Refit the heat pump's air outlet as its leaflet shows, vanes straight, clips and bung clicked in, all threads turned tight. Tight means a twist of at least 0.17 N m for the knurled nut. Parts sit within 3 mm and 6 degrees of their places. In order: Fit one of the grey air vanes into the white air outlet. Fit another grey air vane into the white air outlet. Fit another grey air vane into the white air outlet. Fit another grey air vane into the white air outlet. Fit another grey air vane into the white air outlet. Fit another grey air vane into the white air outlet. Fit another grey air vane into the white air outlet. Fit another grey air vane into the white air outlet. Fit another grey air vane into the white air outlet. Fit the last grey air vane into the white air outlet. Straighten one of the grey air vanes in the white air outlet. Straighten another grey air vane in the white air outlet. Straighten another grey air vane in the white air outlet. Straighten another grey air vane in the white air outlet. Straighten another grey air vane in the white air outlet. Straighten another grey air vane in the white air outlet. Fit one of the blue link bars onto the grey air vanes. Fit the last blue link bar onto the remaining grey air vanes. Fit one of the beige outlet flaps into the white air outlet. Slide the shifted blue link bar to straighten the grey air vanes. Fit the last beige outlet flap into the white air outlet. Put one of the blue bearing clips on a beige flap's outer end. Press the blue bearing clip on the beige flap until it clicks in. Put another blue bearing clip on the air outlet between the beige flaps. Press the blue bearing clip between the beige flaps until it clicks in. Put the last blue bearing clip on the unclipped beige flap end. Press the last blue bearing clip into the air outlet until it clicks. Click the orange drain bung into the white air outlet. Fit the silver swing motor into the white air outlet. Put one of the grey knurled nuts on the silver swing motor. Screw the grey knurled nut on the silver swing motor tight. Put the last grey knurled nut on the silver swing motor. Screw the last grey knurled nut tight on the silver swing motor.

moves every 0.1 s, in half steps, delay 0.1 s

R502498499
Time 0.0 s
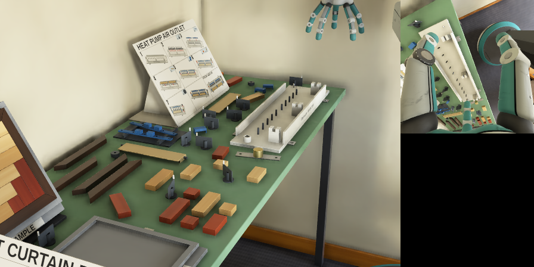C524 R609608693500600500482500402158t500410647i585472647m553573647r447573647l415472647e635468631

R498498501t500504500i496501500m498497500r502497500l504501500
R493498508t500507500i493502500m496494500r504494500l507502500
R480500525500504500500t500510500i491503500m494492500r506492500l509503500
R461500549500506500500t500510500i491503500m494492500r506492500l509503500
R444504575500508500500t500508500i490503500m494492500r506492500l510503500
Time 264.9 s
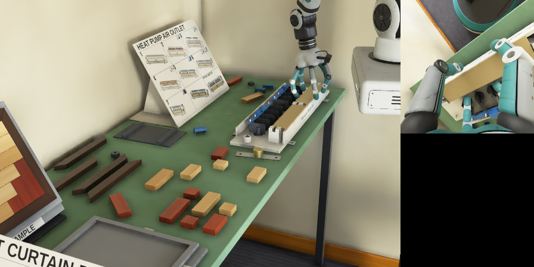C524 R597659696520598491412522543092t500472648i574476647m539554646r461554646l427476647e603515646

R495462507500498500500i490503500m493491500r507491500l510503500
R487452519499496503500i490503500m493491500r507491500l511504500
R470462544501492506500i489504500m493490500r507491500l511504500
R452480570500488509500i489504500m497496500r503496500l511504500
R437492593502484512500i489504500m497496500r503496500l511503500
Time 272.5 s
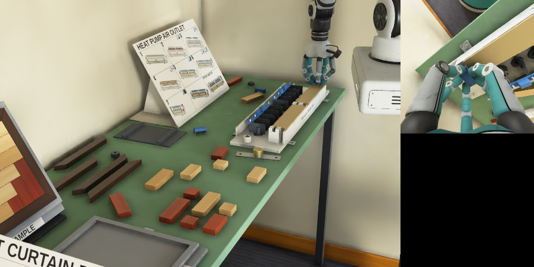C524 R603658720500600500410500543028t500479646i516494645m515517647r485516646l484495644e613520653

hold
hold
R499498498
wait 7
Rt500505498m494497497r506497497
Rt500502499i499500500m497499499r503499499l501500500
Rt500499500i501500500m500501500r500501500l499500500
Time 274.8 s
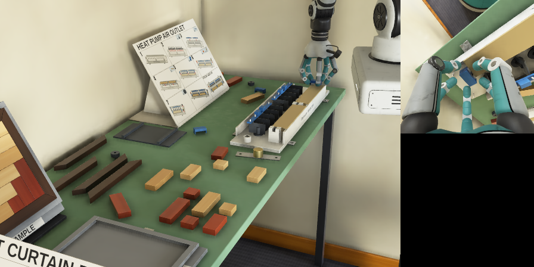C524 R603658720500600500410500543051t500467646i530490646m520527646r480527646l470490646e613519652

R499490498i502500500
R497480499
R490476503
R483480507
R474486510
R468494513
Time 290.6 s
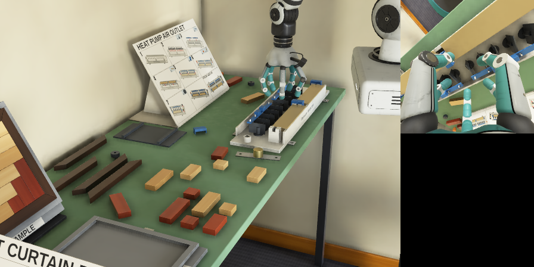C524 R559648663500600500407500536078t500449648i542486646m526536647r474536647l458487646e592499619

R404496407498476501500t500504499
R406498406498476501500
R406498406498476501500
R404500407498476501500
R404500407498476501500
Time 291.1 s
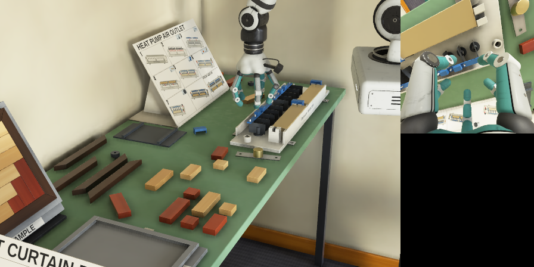C524 R536647640501600501402500517075t500454647i543486646m527536647r473537647l457486646e583500610

R405500409498476501500
R405498409499476503500
R406498406499476503500
R406498406498476501500
R405500409498476501500
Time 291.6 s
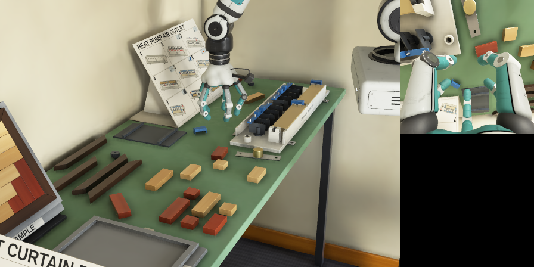C524 R507647613500600501400500493075t500454647i543486646m527536647r473537647l457486646e568506595

R407500412498476501500
R418498420498478501500
R433498434498482501500
R458498457499488503500
R479498480
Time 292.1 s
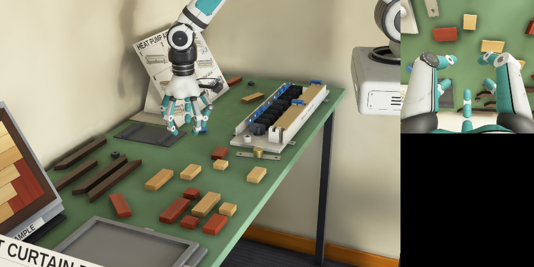C524 R486647593501600501403501475075t500454647i543486646m527536647r473537647l457486646e559513587

R494498494498498501500
hold
hold
hold
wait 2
R503498505
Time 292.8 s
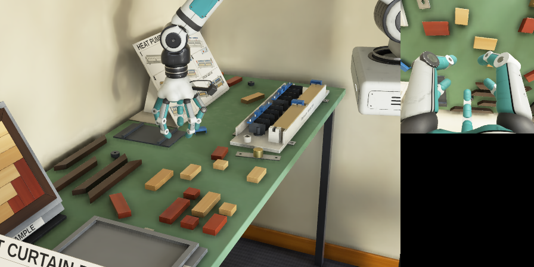C524 R483647590500600500404500472075t500454647i543486646m527536647r473537647l457486646e558515586

hold
hold
hold
B500497500
B499487500
B498474500
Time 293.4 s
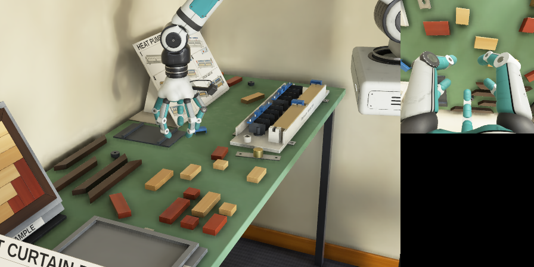C524 R483647590500600500404500472075t500454647i543486646m527536647r473537647l457486646e558515587

B497460500
B496450500
B496442500
B496439500
B496439500
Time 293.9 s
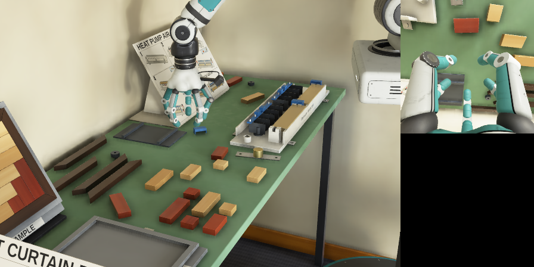C524 R489647612500600500404500472075t500454647i543486646m527536647r473537647l457486646e564515608

B496443500
B496450500
B497459500
B498471500
B499485500
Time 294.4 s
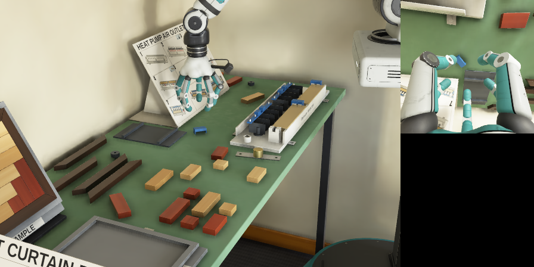C524 R497647642500600500404500472075t500454647i543486646m527536647r473537647l457486646e572515639

hold
R502498495
hold
hold
hold
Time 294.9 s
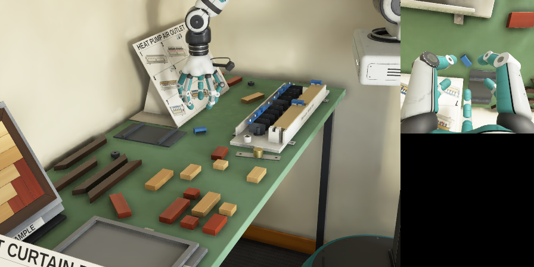C524 R497647643500600500404500472075t500454647i543486646m527536647r473537647l457486646e572515639

hold
hold
hold
R502504503
R503512505
R502532508
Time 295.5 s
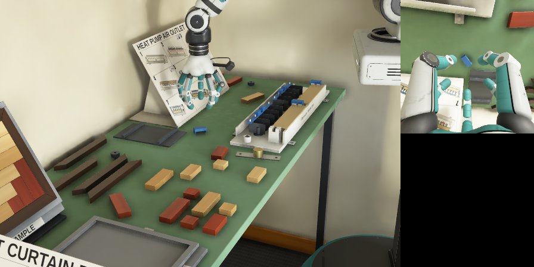C524 R497648644500600500404500472075t500454647i543486646m527536647r473537647l457486646e571516640

R501550511500502500500
R502558508
R501554506
R502538503
R503520501
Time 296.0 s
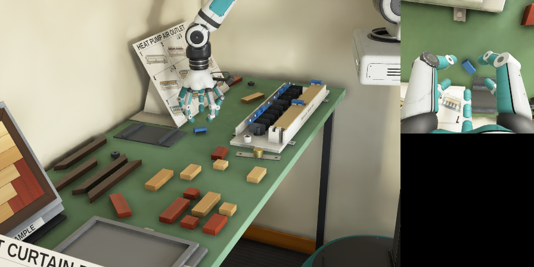C524 R497662645501600500404501473075t500454647i543486646m527536647r473537647l457486646e565524641

R503506501
hold
hold
hold
R503502501t500504500i497501500m498497500r502497500l503501500
R503506498t500507500i494502500m495494500r504494500l506502500
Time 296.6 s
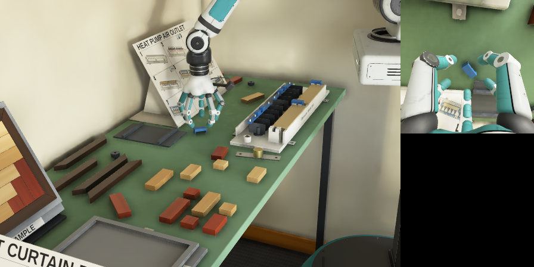C524 R497664645500600500404500473075t500454647i543486646m527536647r473537647l457486646e565524641

R505512497t500510500i491503500m494492500r506492500l509503500
R504516500t500511500i489503500m493491500r507491500l511503500
R503520501t500511500i489503500m493491500r507490500l511503500
R503520501t500511500i489504500m493490500r507490500l511503500
R503516501t500511500i489504500m493490500r507490500l511504500
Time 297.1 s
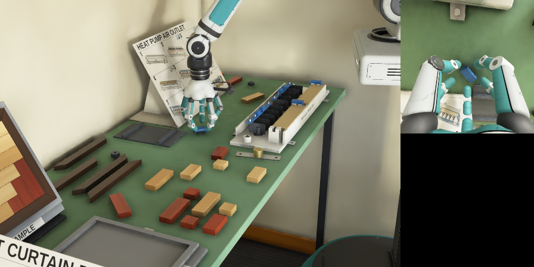C524 R498668645500600500404500473045t500470647i530490647m518525647r482525647l470490647e563527641

R501510502t500511500i489504500m493490500r507490500l512504500
R503506501t500511500i488504500m500501499r500501499l512504500
Rt500501499i493502499m496498498r504498498l507502499
Rt500503497i497501497m493494495r507494495l503501497
R501500502t500503497i498501496m490489495r510489495l503501496
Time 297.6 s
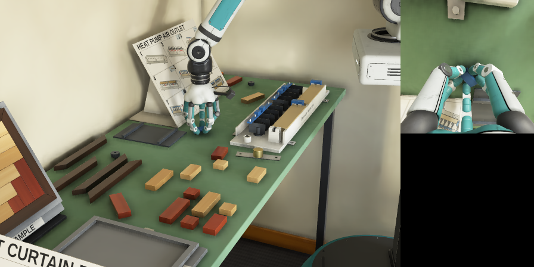C524 R498670645500600500404500473031t500480647i516495647m516520647r484520647l484495647e562528641

Rm491491495r509491495l502501497
Rm492494496r508494496
Rt500505497i499500499m491495496
hold
hold
R503492501
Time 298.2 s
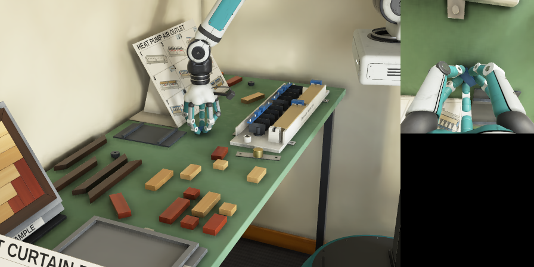C524 R498671645500600500404500473028t500479646i517495644m515516647r485516647l484495645e562529641

R506480499500502500500
R523458492500508500500i499500500r509495496l501500500
R543438483500516500500
R572426469501528502500
R599428456500536500500
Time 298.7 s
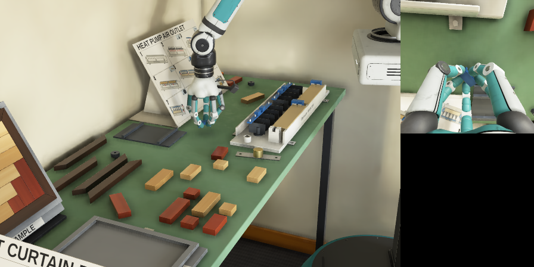C524 R502663643500600500402500479028t500479646i517495644m515516647r485516647l483495645e567521639

R615446447500542500500
R621470446499544498500t500506497i500499500m490495495r510495495l501500499
R621488446499546498500
R619496447499544498500
R609498450499540498500
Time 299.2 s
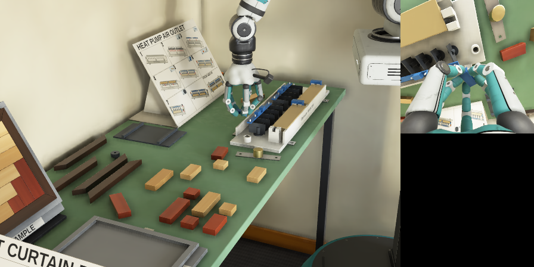C524 R535651627499600501402499522028t500479646i517494645m515516646r485516646l483495645e589500631

R596500458497536499500i497501499m489496496r510496496l501499500
R567506472498524501500
R538510486500514500500
R517512493
R506512499499502498500
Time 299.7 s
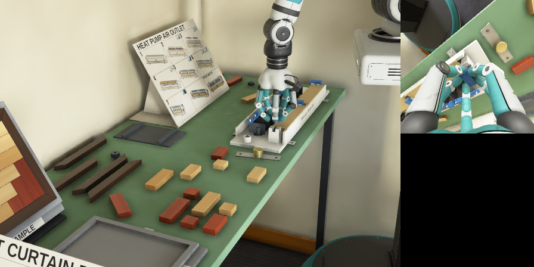C524 R553653619499600501410499544028t500479646i516495644m515517647r485517647l483494645e594497627

hold
hold
R501498502
hold
Ri497499499r511496496l501500500
hold
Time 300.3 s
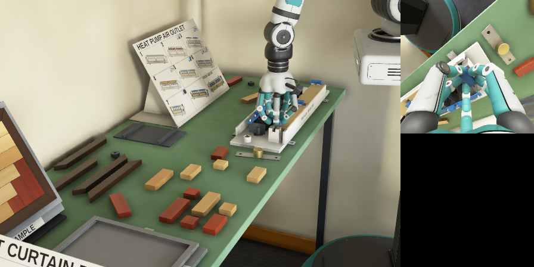C524 R553654618500600500410500544028t500479646i516495644m515517647r485517647l483494645e593498627

R504500500502498503500
R506504499507498512500
R507506496510498517500
R507502496509498516500
R505500497504498511500
